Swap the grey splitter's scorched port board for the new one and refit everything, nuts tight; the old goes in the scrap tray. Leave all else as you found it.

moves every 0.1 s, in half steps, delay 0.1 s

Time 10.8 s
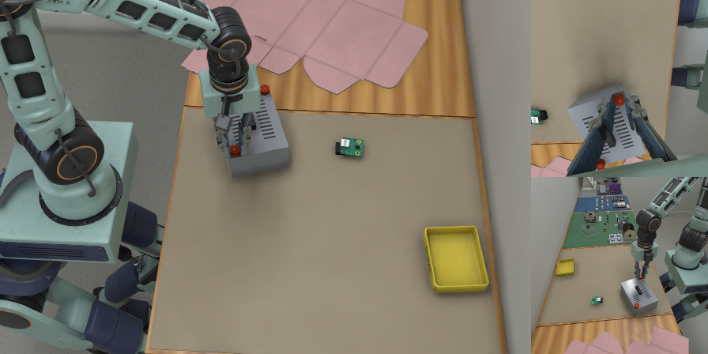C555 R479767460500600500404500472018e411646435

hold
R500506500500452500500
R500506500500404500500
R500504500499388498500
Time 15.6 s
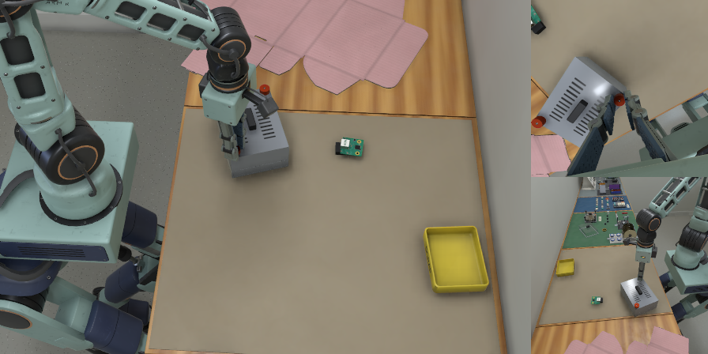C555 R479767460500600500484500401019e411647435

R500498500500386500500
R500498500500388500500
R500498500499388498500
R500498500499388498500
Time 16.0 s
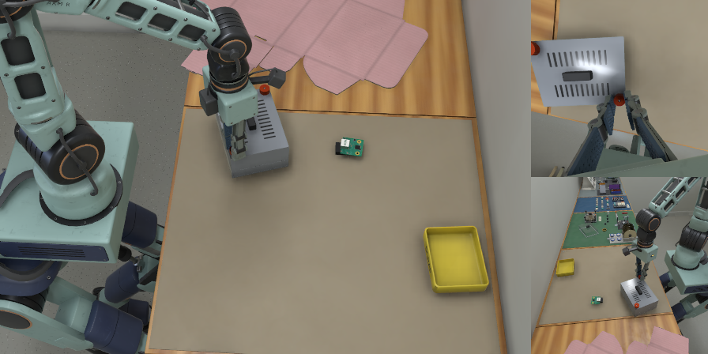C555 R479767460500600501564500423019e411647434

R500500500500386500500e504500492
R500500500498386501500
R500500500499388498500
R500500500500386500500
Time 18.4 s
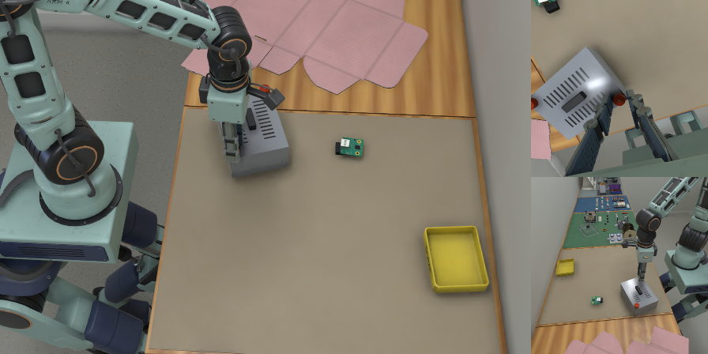C555 R479767460500600500466500406029e411647436

R500500500502612499500e500500493
R500500500502612499500
R500498500500614500500
R500500500500608500471
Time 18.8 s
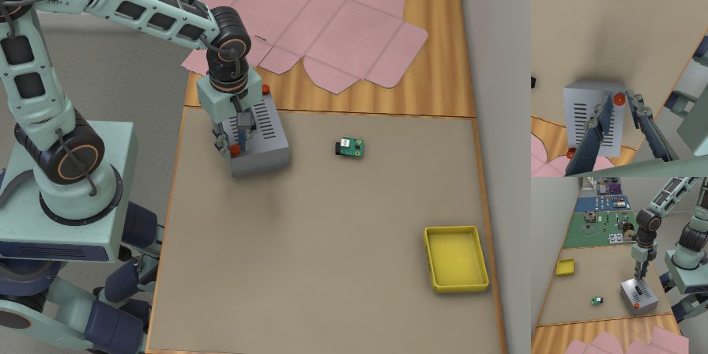C555 R479767460500600500407500462029e411646435

R500500500500574500500
R500500500
R500500500500466500500
R500500500500414500500
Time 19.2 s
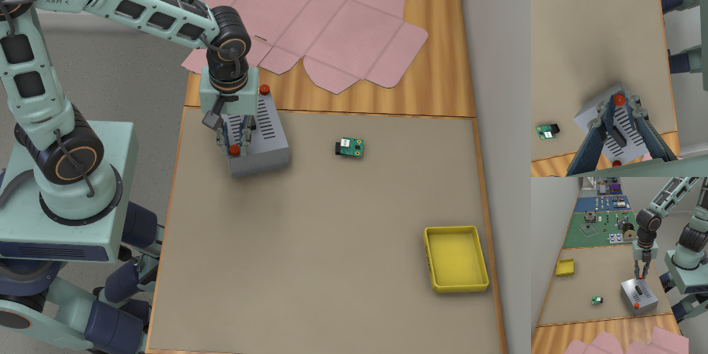C555 R479767460500600500400500494019e411646435

R500500500500392500500
R500500500500390500500
R500500500500388500500
R500500500500386500500
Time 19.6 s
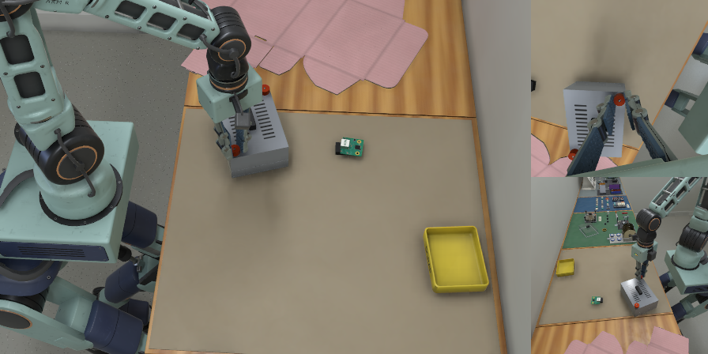C555 R479767460500600500429500430019e411646435

R500500500500386500500
R500500500500388500500
R500500500499388498500
R500500500499386498500
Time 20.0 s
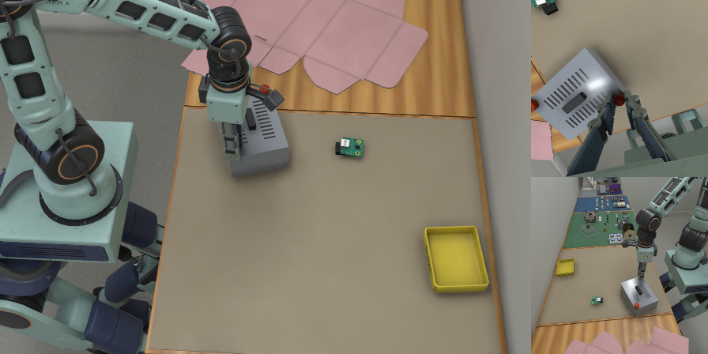C555 R479767460500600500506500400019e411646435

R500500500500388500500
R501500502498388501500
R501500502500388500500e504500492
R500500500500386500500
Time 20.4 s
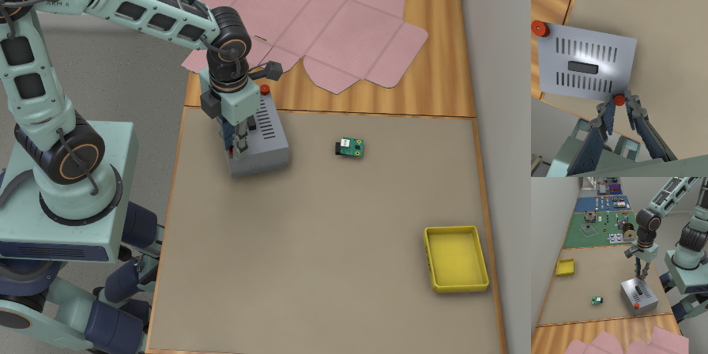C555 R479767460500600500578500438019e411647434

R500500500500388500500
R500500500499386498500
R500500500499386498500
R500500500500394500500
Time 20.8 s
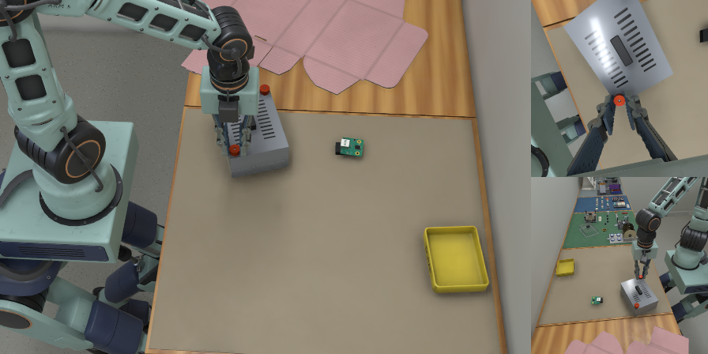C555 R479767460500600500598500518019e412647433

R500500500500428500500
R500500500500472500510
R500500500500532500509
R500500500500584500500
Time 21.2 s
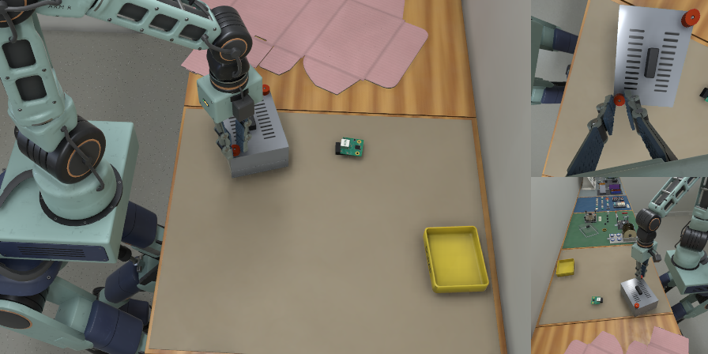C555 R479767460500600500588500548028e412647433

R500500500500610500500
R500500500500612500500
R500500500500612500500
R500500500500612500500
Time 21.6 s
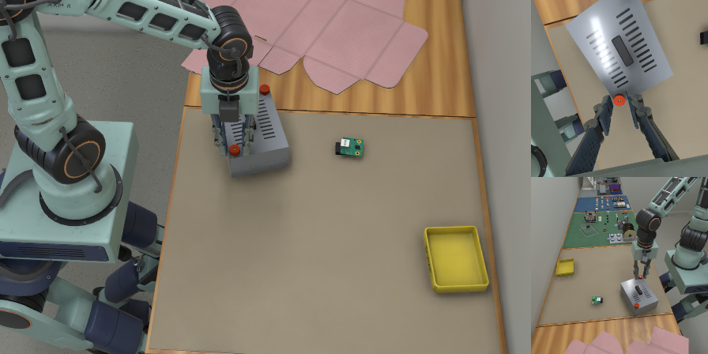C555 R479767460500600500598500478028e411647434

R500500500500612500500
R500500500500612500500
R500500500502612499500
R500500500502614499500
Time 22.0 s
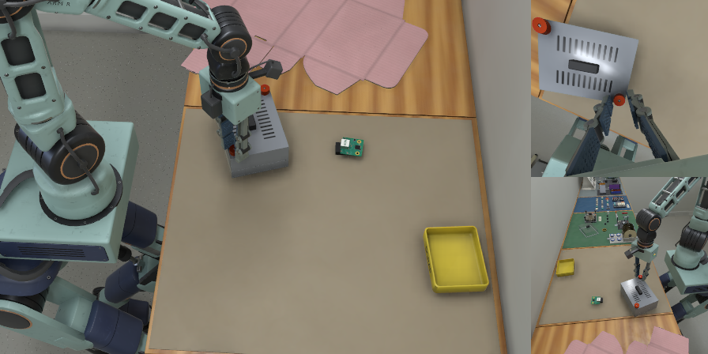C555 R479767460500600500539500408028e411646435

R500500500500614500500
R501500502500612500500
R500500500500614500500
R500500500502612499500
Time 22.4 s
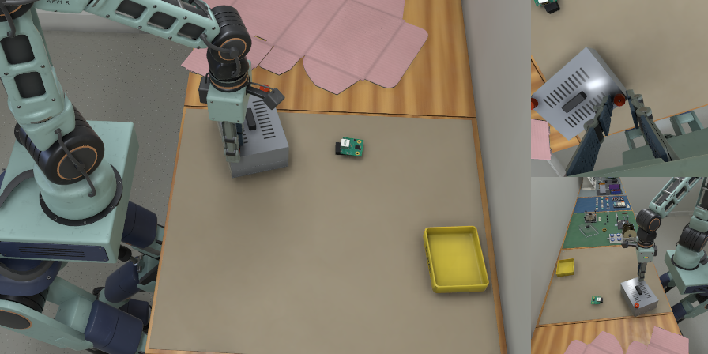C555 R479767460500600500466500406028e411646436

R500500500502612499500
R500500500500614500500e501500494
R500500500501612502500
R500500500500606500472
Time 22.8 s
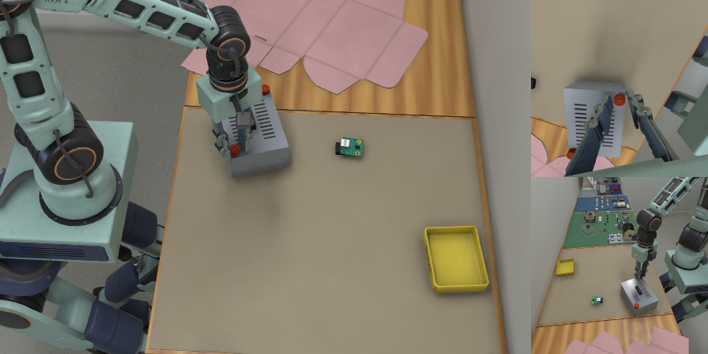C555 R479767460500600500404500473028e411647435

R500500500500574500500
hold
R500500500500466500500
R500500500500414500500
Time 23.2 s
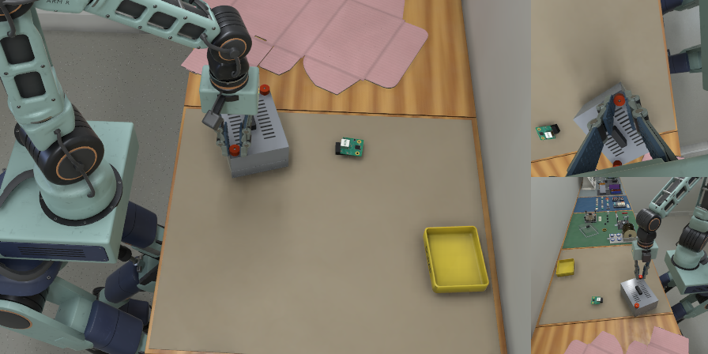C555 R479767460500600500400500502020e411647435

R500500500500390500500
R500500500500386500500
R500500500500388500500
R500500500500386500500
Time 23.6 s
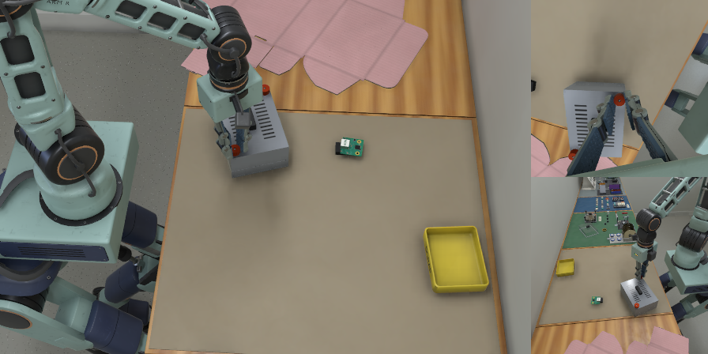C555 R479767460500600500429500430019e411647435

R500500500500386500500
R500500500500388500500
R500500500500388500500
R500500500500386500500
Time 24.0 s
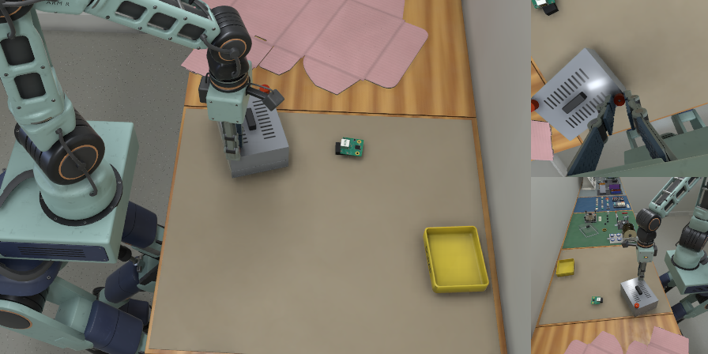C555 R479767460500600500506500400019e411647435

R500500500500388500500
R500500500500388500500
R500500500500386500500
R500500500500386500500
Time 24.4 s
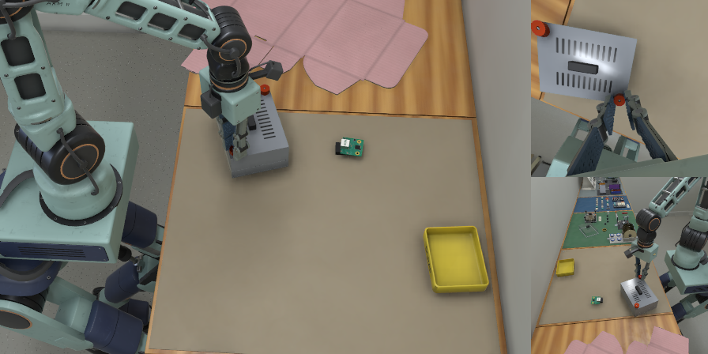C555 R479767460500600500578500438019e411647434

R500500500500386500500e503500490
R500500500500388500500
R500500500500388500500
R500500500500396500500
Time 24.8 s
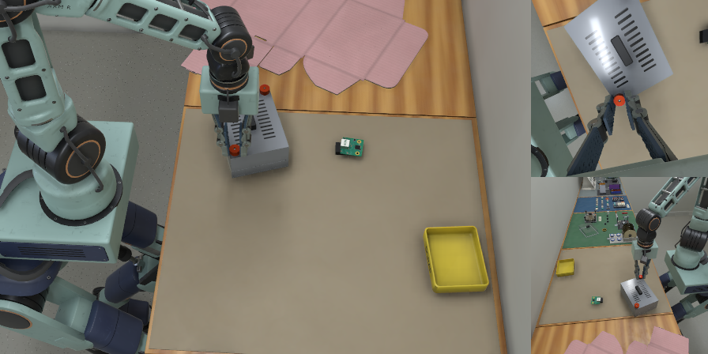C555 R479767460500600500596500528019e412647433

R500500500500428500500
R500500500500462500500
hold
hold
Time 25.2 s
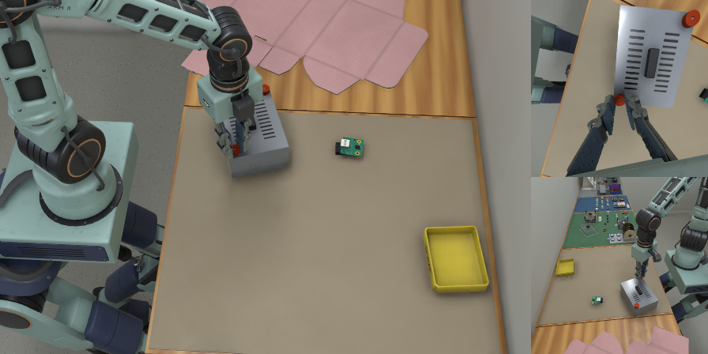C555 R479767460500600500580500560019e412647433

R500500500500500500500
hold
R500500500500508500510
R500500500500546500509
R500500500500588500500
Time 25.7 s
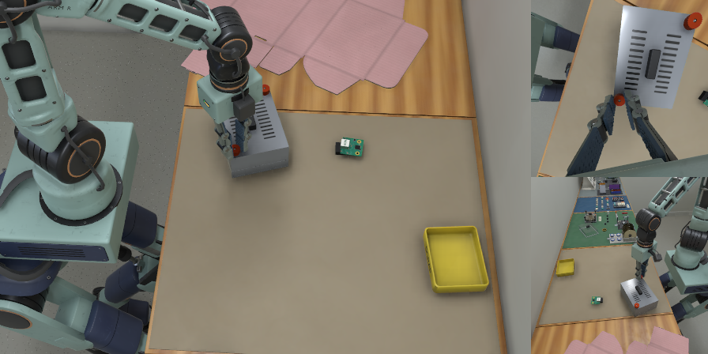C555 R479767460500600500584500555023e412647433

R500500500500610500500
R500500500500614500500
R500500500500612500500
R500500500500612500500
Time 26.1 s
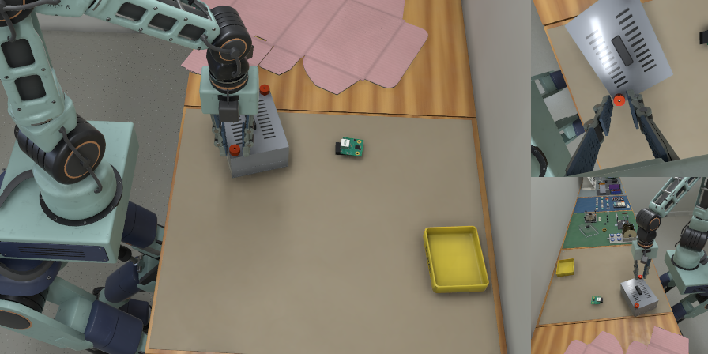C555 R479767460500600500595500468028e411647434

R500500500500612500500
R500500500501612502500
R500500500501612502500
R500500500500614500500
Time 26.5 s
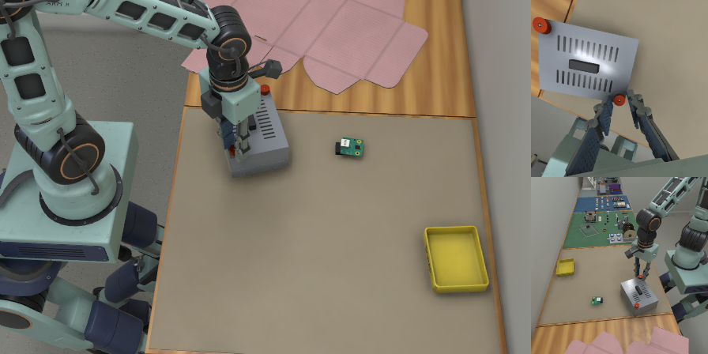C555 R479767460500600500548500412028e411647435

R500500500500612500500
R500500500500614500500
R500500500500614500500
R500500500500614500500
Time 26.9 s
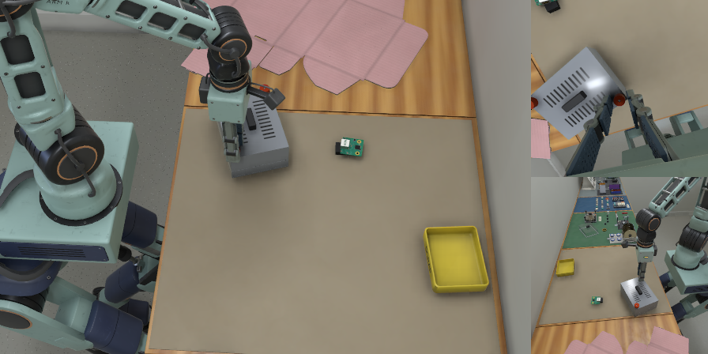C555 R479767460500600500466500406028e411647436

R500500500502612499500
R500500500502612499500
R498498501500612500500e501500494
R501498502500608500472
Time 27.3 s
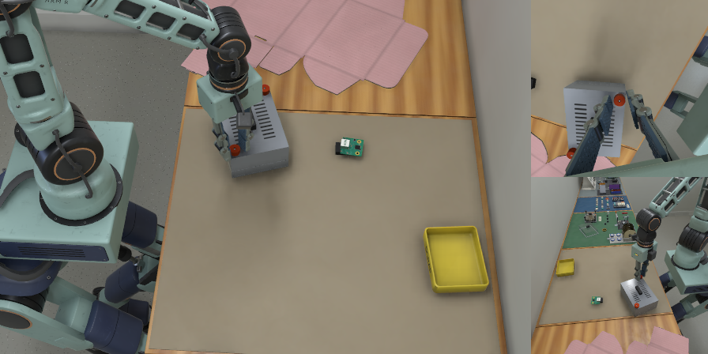C555 R479767460500600500407500463028e410647435

R501500502500572500500
hold
R500500500500466500500
R500500500500416500500
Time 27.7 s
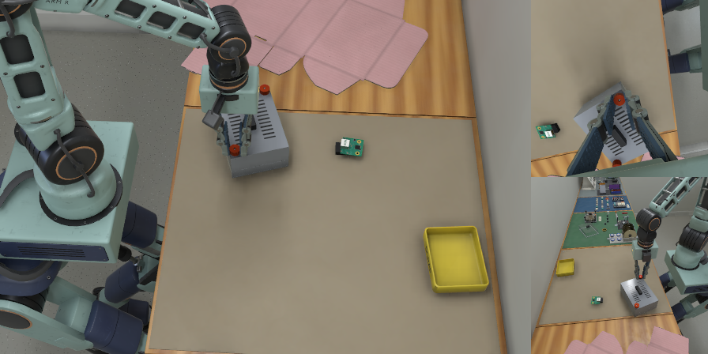C555 R479766460500600500400500501019e411646435

R500500500500392500500
R500500500500386500500
R500500500500386500500
R500500500500388500500
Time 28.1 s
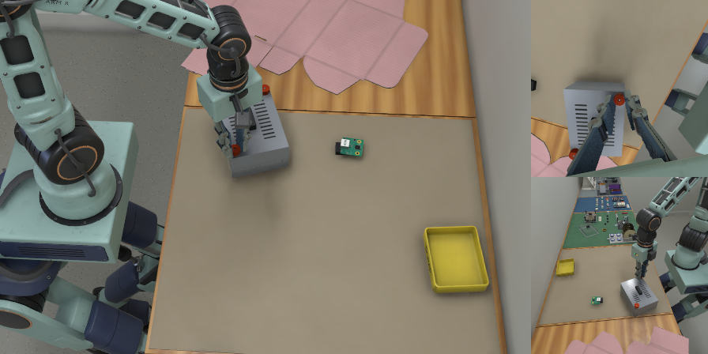C555 R479766460500600500429500429019e411647435

R500500500500388500500
R500500500499388498500
R500500500499388498500
R500500500500388500500
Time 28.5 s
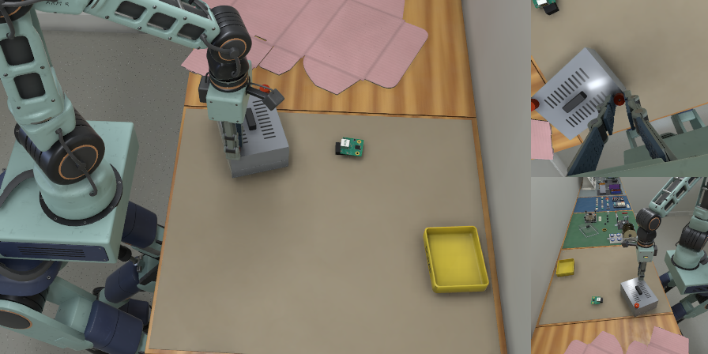C555 R479766460500600500505500400019e410647434

R501500502498386501500
R501500502500388500500
R501500502500388500500
R500500500500386500500
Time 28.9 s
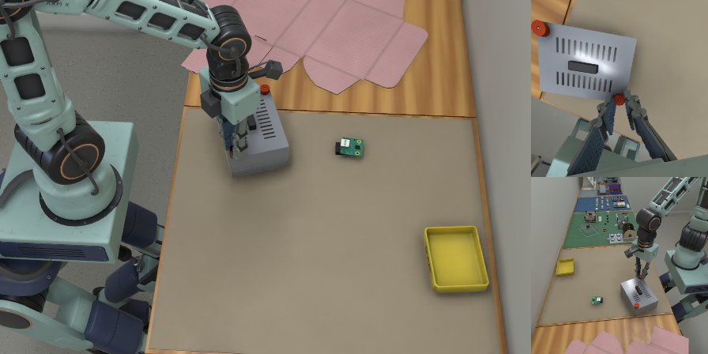C555 R479766460500600500578500438018e411647434

R500500500500388500500
R498500501500386500500e505500489
R498500501500386500500
R498500501500394500500
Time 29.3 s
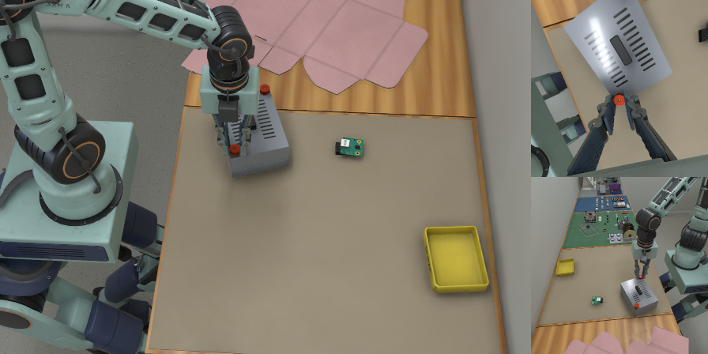C555 R479766460500600500598500518018e412647433

R500500500500426500500
R500500500500470500510
R500500500500532500500
R500500500500586500500
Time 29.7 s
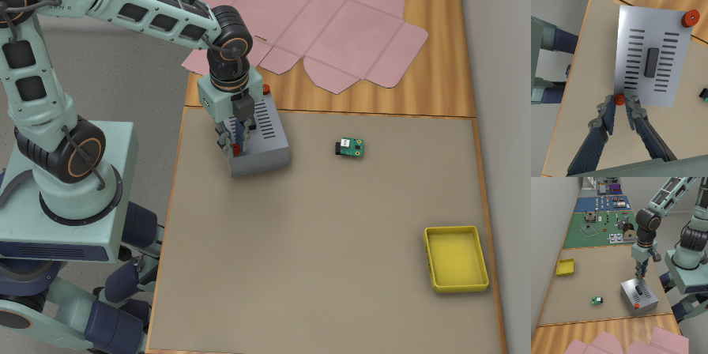C555 R479766460500600500584500555020e412647433

R500500500500610500500
R500500500500612500500
R500500500500612500500
R500502500500612500500
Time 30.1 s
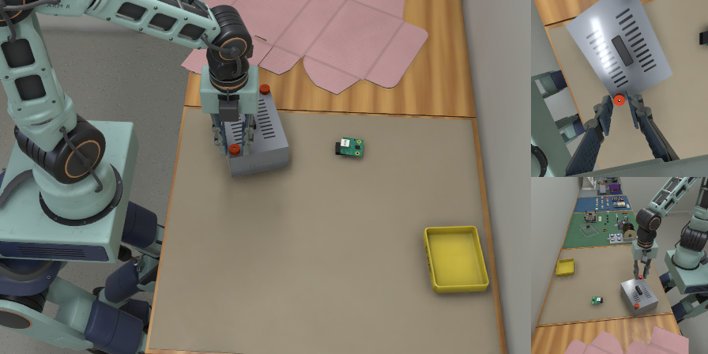C555 R479766460500600500598500478028e411646433

R500500500500612500500
R500500500500614500500
R500500500500612500500
R500500500500614500500
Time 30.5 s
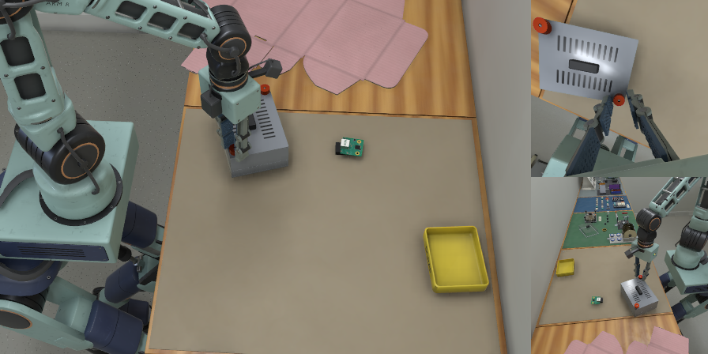C555 R479766460500600500548500412028e411646435

R500500500502612499500
R500500500502612499500
R500500500500614500500
R500500500501612502500
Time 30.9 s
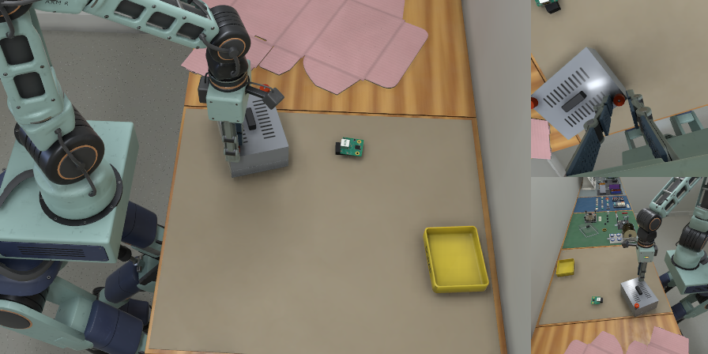C555 R479766460500600500456500410028e411646435

R500500500502610499500
R500500500500614500500
R500500500500612500500
R500500500500606500472
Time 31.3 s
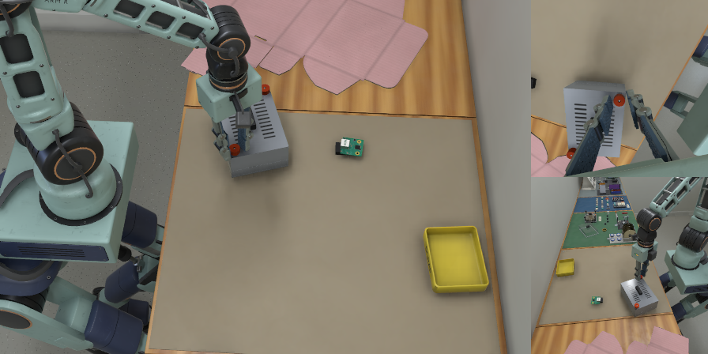C555 R479767460500600500407500463028e411646436

R500498500502574499500
hold
R500500500500466500500e502502493
R500500500500414500500
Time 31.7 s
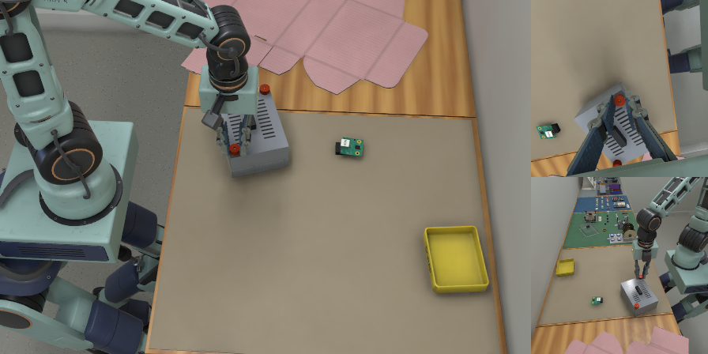C555 R479766460500600500400500502019e410646436

R500500500500390500500
R500500500500388500500
R500500500498386501500
R500500500499388498500
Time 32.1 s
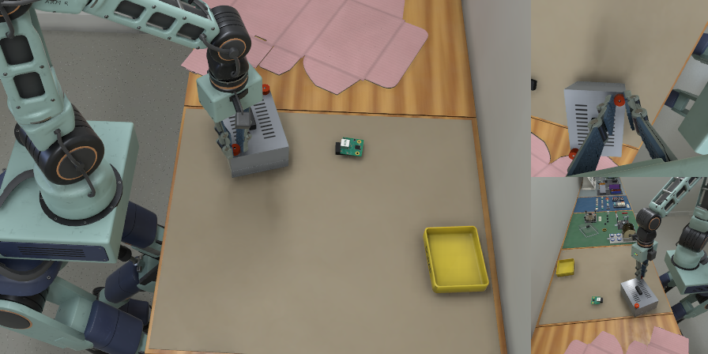C555 R479766460500600501429500430019e411647435

R500500500500388500500
R500500500500388500500
R500500500498386501500
R499500498500386500500
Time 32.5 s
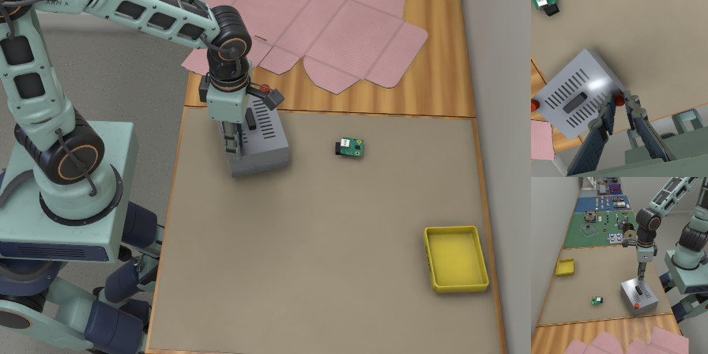C555 R479766460500600500516500401018e411647435

R499500498500388500500
R499500498499388498500
R499500498499388498500
R499500498499386498500e504500492
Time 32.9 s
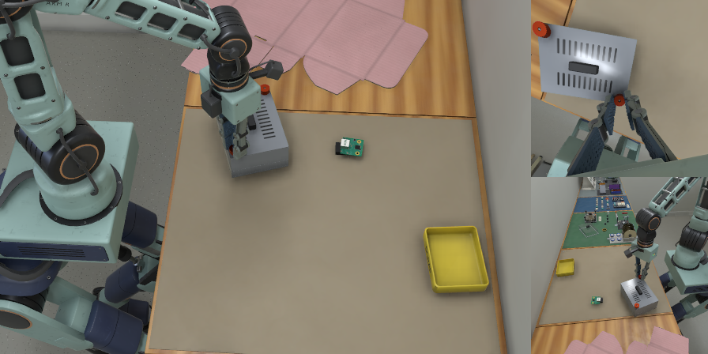C555 R479766460500600501585500447018e411647434

R499500498497388500500
R500500500497388500500
R500500500500386500500
R500500500500394500500
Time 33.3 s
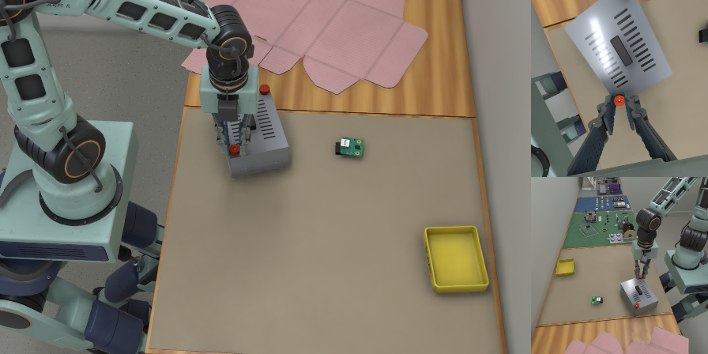C555 R479766460500600500598500517018e411646433

R500500500500426500500
R500500500500462500500
R500500500500486500500
hold
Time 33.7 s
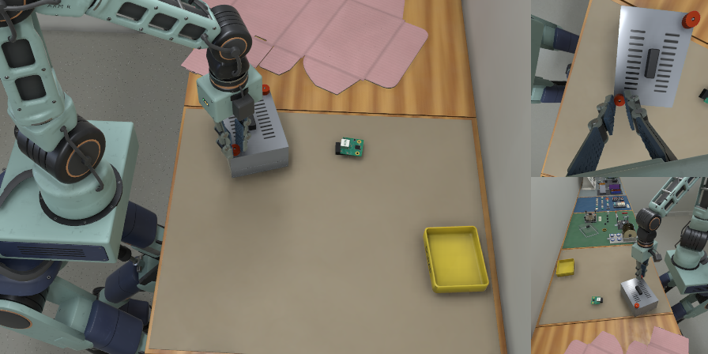C555 R479766460500600500580500560018e411646433

hold
R500496500
R500492500
hold
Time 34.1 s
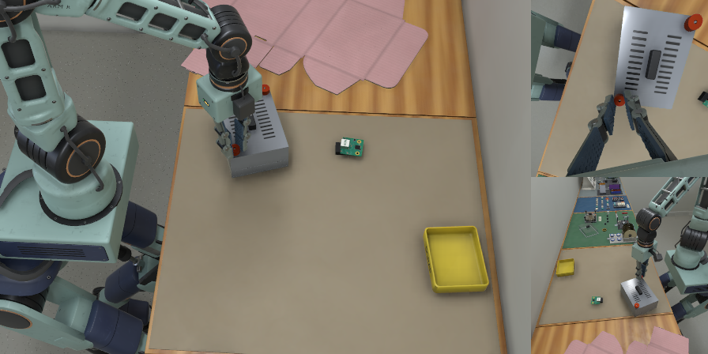C555 R479765460500600500580500560018e411646432

hold
hold
R502486499500502500500
R502474499500508500500
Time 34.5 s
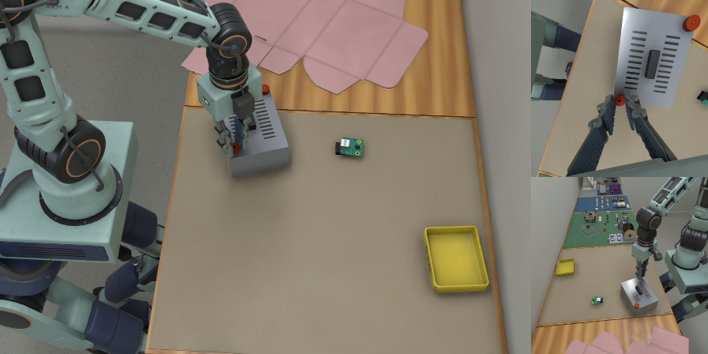C555 R479764460500600500580500560018e410646432

R503472490500530500500e487504479
R504480485500554500500e490504483
R505490479500570500500
R505498476500578500500
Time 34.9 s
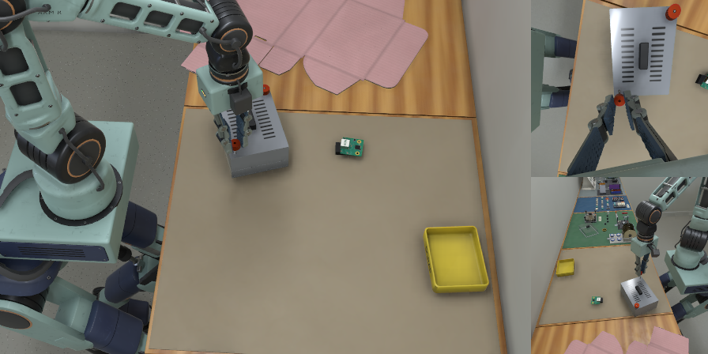C555 R479760458500600500594500535018e408647428

R505504476500580500500
R505508476500580500500
R505514476500578500500
R505520476500578500500
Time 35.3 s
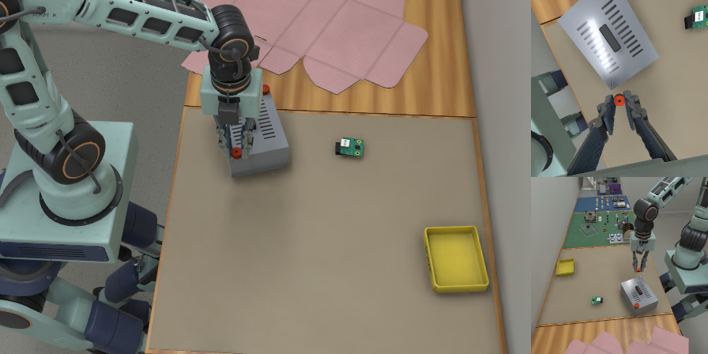C555 R481761452500600500595500469018e408647430

R505528479500576500500
R505538479500574500500
R505550479500570500500
R504558482500564500500
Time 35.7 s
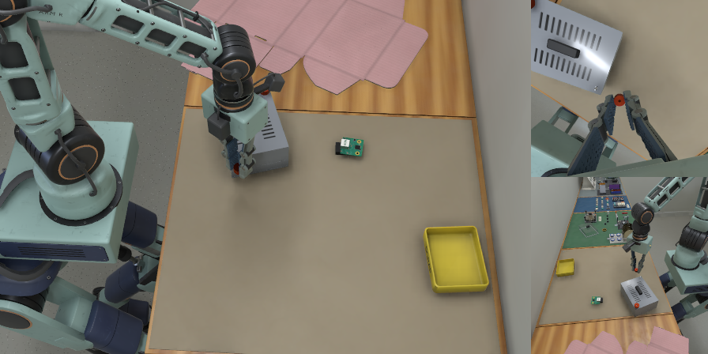C555 R481768448500600500569500428018e413647435

R504564485500554500500
R502562489500540500500
R501544494499522498500
R500526497
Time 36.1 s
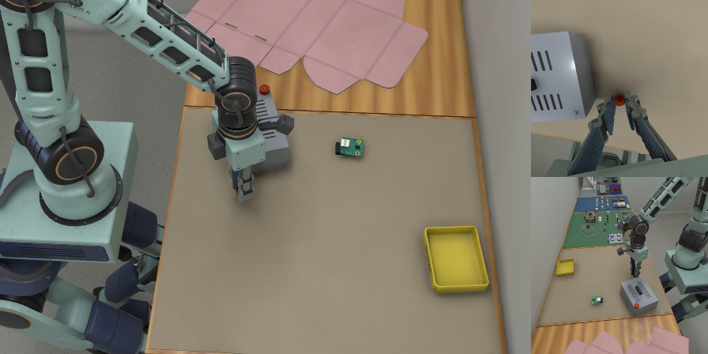C555 R482782445499600500538501408018e423648442

R500510500
R500504500
hold
hold
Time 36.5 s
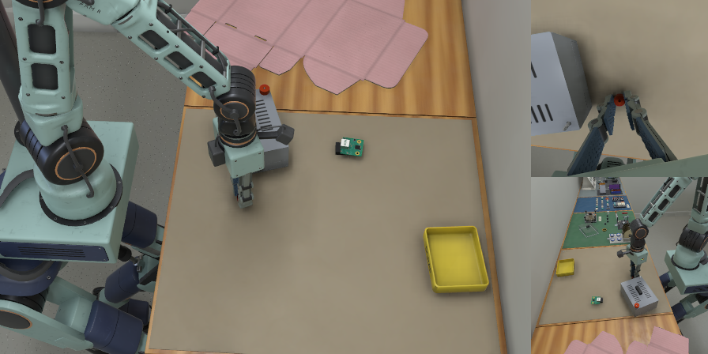C555 R482784445500600500537500407018e424648442

R500502500500500500512
hold
hold
hold
hold
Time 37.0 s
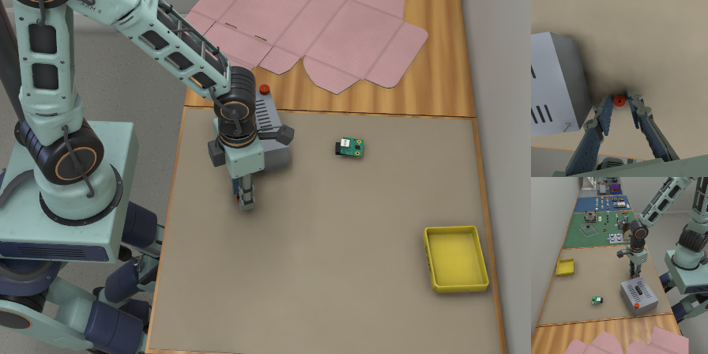C555 R482784444500600500537500407030e424648443

hold
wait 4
Re502500509
R500498500
R498480501
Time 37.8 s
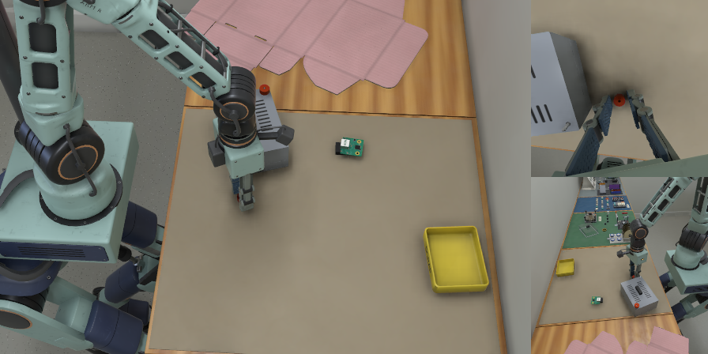C555 R482784445500600500537500407030e424648444

R500458500
R501432504500504500500
R504416512500512500500
R505420526500526500500
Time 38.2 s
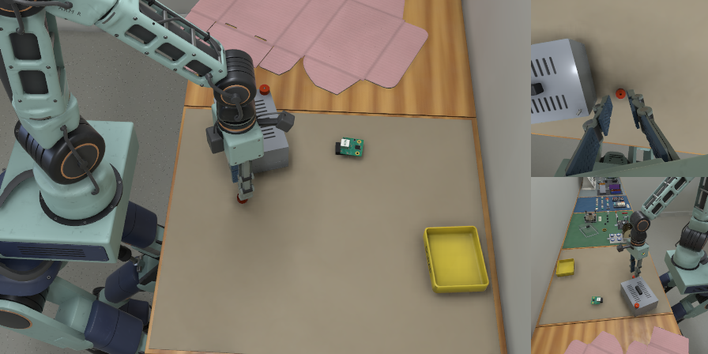C555 R483768446501600500531500405030e413646434

R508438544501542502500
R513460558501552502500
R515480564501558502500
R513492565500560500500
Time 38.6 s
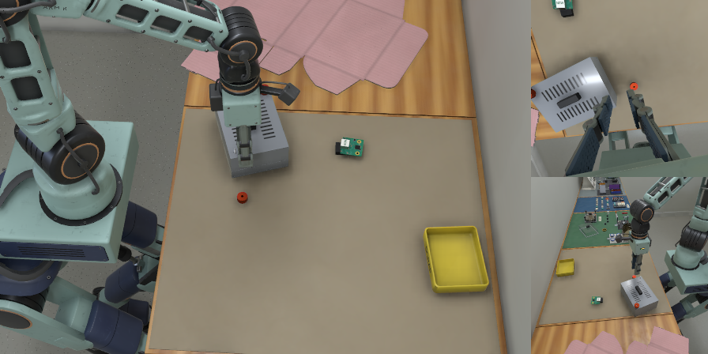C555 R485760457500600500498500400030e412646434

R511498566500562500500
R511498566501562502500
R513498565503562500500
R513498565502562499500
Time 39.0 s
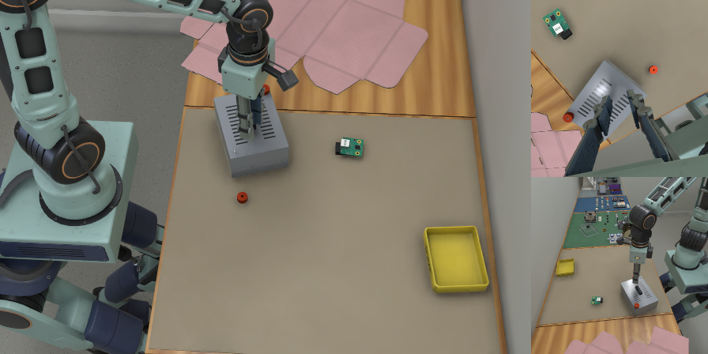C555 R487760471500600500453500412030e417647441

R512500563502560499500
R511500566502562499500
R513498565502562499500e517506540
R513498565502562499500
